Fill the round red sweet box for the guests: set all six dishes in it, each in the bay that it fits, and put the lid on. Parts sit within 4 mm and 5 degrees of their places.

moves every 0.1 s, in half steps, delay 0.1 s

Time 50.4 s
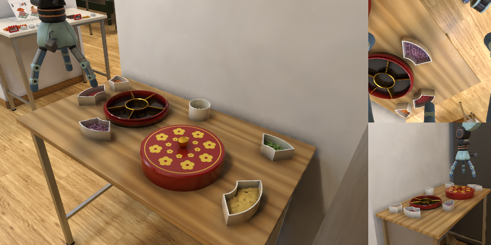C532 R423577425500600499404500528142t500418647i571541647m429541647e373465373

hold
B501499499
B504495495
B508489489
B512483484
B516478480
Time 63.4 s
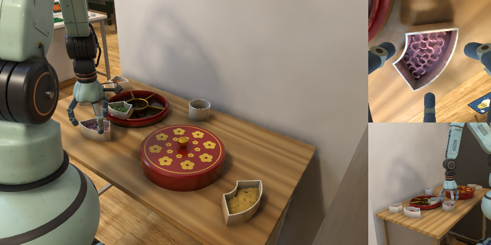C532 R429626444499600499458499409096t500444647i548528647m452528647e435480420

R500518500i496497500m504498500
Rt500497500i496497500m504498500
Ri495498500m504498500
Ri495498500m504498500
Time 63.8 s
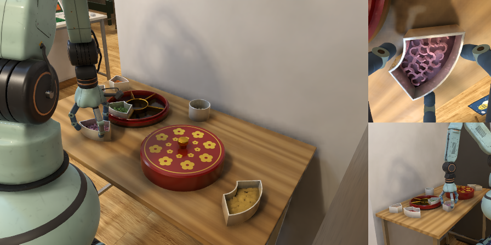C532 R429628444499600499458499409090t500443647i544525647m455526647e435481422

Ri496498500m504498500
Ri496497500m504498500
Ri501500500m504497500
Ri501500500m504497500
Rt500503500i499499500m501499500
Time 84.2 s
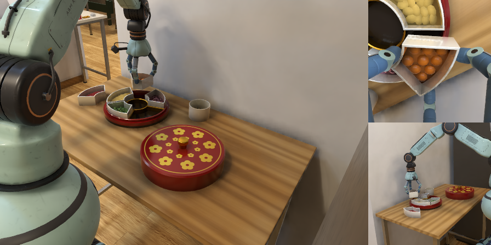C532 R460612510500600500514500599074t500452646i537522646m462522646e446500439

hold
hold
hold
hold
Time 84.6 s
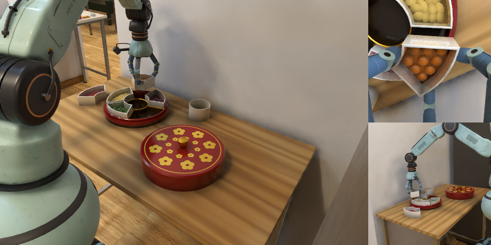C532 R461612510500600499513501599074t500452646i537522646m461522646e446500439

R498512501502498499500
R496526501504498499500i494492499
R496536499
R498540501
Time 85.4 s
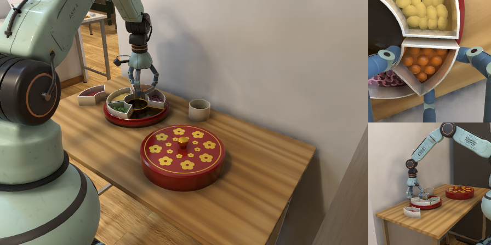C532 R460624510500600501512499599074t500452646i538522647m462522646e447506443

R500508500
R500502500
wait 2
Ri495493499m505493499
Rt500507499i496495499m504494499
R500500500500498500500t500502500i499498500m501498500
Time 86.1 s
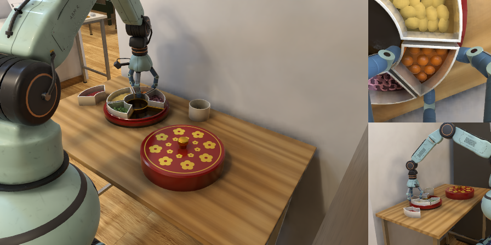C532 R460625510500600501512499599075t500452646i538522647m461522646e447507443

Rt500499500i501501500m499501500
Rt500497500i503502500m497502500
Rt500495500i505502500m496503500
Rt500488500i513507500m488507500
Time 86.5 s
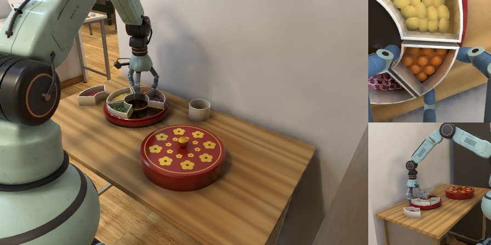C532 R460625510500600501511499599079t500449646i539523647m460523647e447507443

R500494500t500493500i510506500m490506500
R500474500500502500500t500497500m493504500
R494456500500504500500m498501500
R473458501500514500500
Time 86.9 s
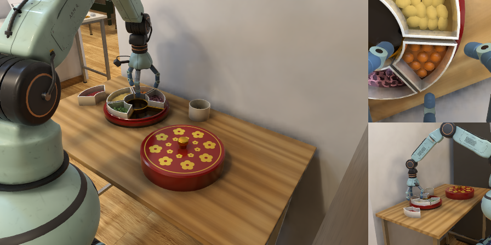C532 R460622510500600501512499599100t500441646i550529647m450529647e447505443

R447472499500528500500
R413486499498548501500
R386494500499562503500
R372500500499570503500
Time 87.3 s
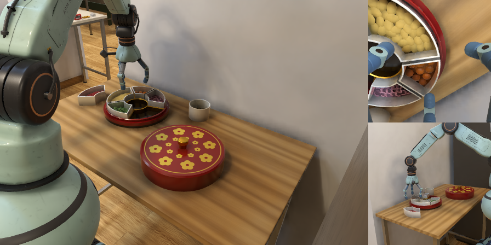C532 R446616510500600500538500592100t500442647i550529647m450529647e441500441

R367502500498574501500
R374506500498570501500
R388508499501564502500
R420512499501548502500
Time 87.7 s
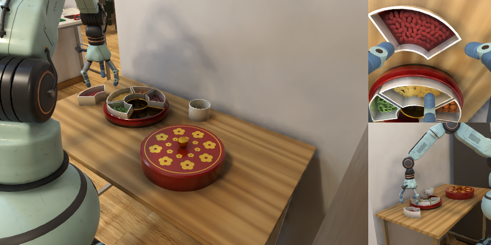C532 R418617509501600500579500561100t500442647i550529647m450529647e428500442

R451514499500528500500
R477510499500514500500
R494504500
hold
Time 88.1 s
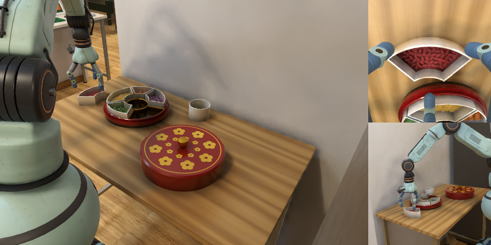C532 R408619509501600500590499544100t500442647i550529647m450529647e422501443

hold
R500522500499498503500t500506500i496498500m504498500
R500542500
R502544499i496497500m504498500
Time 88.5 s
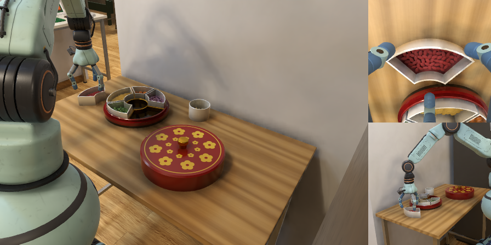C532 R408622509500600499589501545096t500445647i549528647m451528647e422502444

R502534499i496497500m504498500
R500520500i496497500m504498500
Rt500501500i496498500m504498500
Rt500504500i496498500m504497500
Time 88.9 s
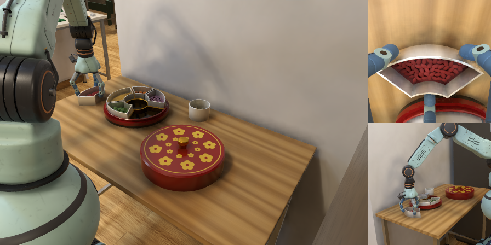C532 R408629509500600499589501545087t500448647i544525647m456526647e422506447

Rt500505500i496498500m504497500
Rt500505500i496498500m504497500
Rt500505500i496497500m500500499
Rt500501500i499500500m501500500
Rt500503499i495497499m506497499
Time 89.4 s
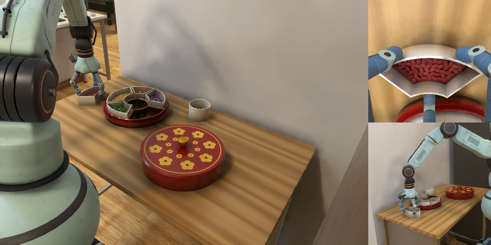C532 R408628509500600499589501545078t500453647i540522647m458524646e422506447

Rt500507499i491495498m512493498
Rt500509499i488494498m515491498
Ri488495498
Rm513492498
R502494499
R507474496500492500500i489497498
R515448489500480500500
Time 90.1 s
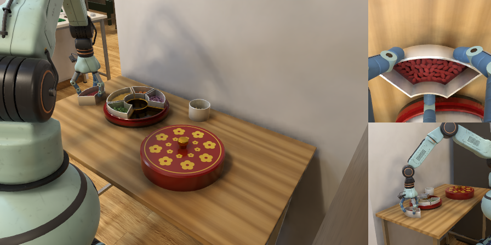C532 R409628509500600499589501545074t500455646i538521646m459523647e422506447

R530426477500460500500
R546418468500442500500
R555442463500430500500
R559476462500424500500
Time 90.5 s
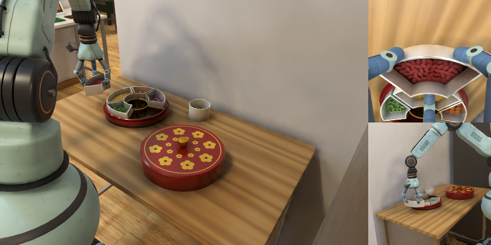C532 R416612504500600500569500573074t500455646i538521646m459523647e426496439

R561496461500422500500i488498498m512492498
R560498459499422498500
R560498459499422498500
R560500459499420498500
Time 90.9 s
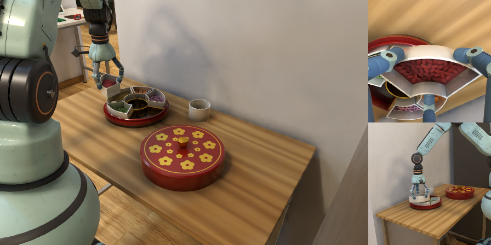C532 R429611495500600500517500598074t500455646i537522646m458523647e432489432

R561500461500422500500
R561498461500422500500
R561498461499422498500
R560498459499422498500
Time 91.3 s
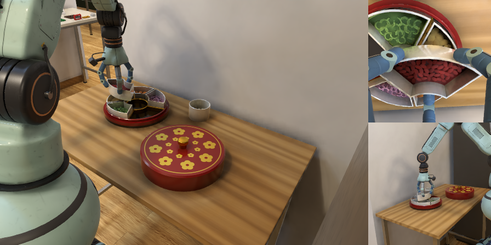C532 R445611486499600500453500588074t500455646i537522646m458523647e440485426

R558498460500422500500m514493498
R559498462500422500500
R561498461499420498500
R558500460499422498500
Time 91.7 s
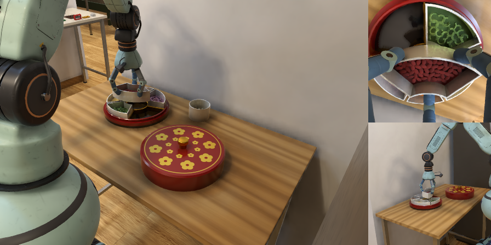C532 R456611478499600500416499553074t500455646i537522646m458523647e444483422

R555500463499426498500
R550498467500434500500
R536498475500452500500
R522498484499470498500
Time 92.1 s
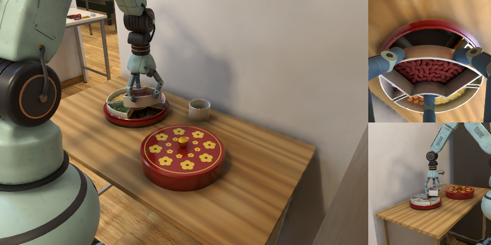C532 R467611470499600499400499505074t500455646i537522646m458523647e448482418

R510500492499486498500
hold
hold
hold
R500512500502498499500
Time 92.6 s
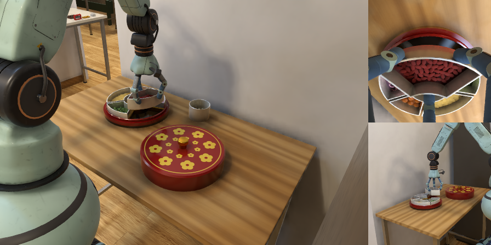C532 R470611469500600499400500495074t500455646i537522646m458523647e449482417

R500526500504496499500i490498499m514494498
R500538500504496499500
R500542500
R500540500
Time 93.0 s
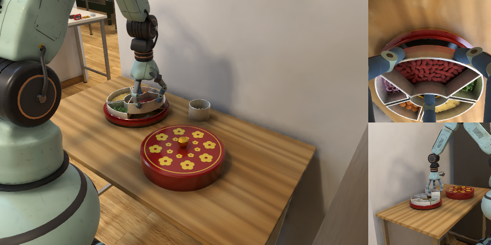C532 R469617469500600501400500493074t500456646i537522647m459524647e451484420

R500534500
R500526500
R500518500
hold
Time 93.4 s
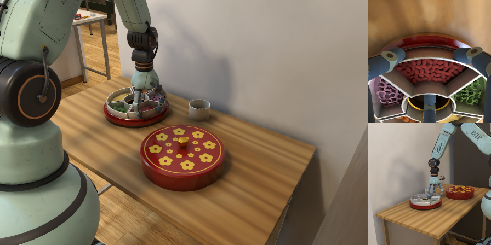C532 R469624469500600501400500493074t500456646i537522647m459524647e453488424

R500500500
hold
hold
R500502500t500503499i495499499m507496499
Rt500501500i500500501m500500501
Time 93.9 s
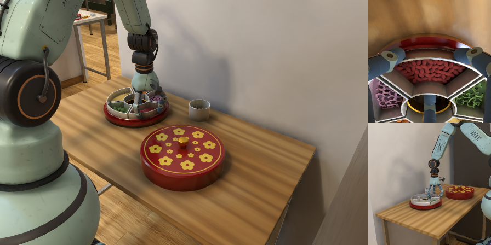C532 R469625469500600501400500493074t500456646i537522647m459524647e453489425

Rt500498500i502501500m498501500
R500500500t500496500i504502500m497502500
Rt500488500i511506499m492505499
R500494500t500488500i511506500m491505500
R500476500t500492500i508504500m496502500
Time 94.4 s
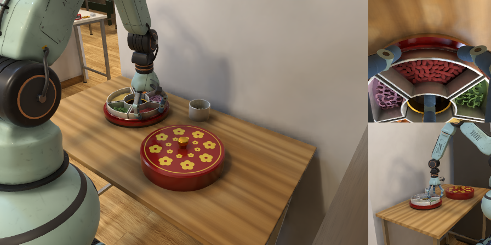C532 R469625469500600501400500493089t500448646i544526647m453528647e453489425

R504458501
R525456504500502500500
R547466510500506500500
R580482518498508501500
